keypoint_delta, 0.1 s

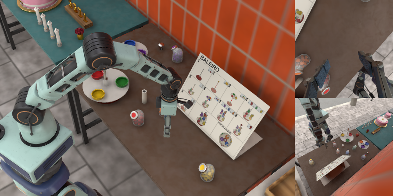R 79 1294 984, -1 100 -1, -6 -1 -100, 80. Base. Camera 1463, 0 75 66, 100 0 0

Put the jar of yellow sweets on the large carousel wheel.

R546505460502500500502500500
